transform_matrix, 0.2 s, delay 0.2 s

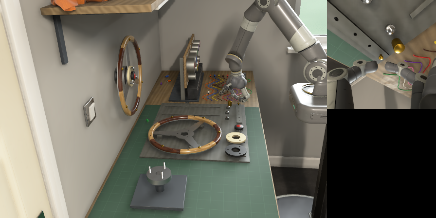R 393 -319 51, -11 -20 -97, 69 -72 6, 14, tips 0 -20 158, 30 123 159, 0 17 161, -30 125 157. Base. Camera 473 1546 879, 18 -89 -43, -98 -17 -6
matrix: 0.713 0.691 -0.114 0.393 0.666 -0.720 -0.197 -0.319 -0.218 0.064 -0.974 0.051; gripper: 0.014; thumb: 0.000 -0.020 0.158; index: 0.030 0.123 0.159; middle: 0.000 0.017 0.161; ring: -0.030 0.125 0.157
base: 0.000 0.000 0.000

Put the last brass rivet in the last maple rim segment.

matrix: 0.708 0.697 -0.113 0.395 0.671 -0.714 -0.199 -0.320 -0.219 0.065 -0.974 0.051; index: 0.030 0.125 0.156; ring: -0.030 0.124 0.157
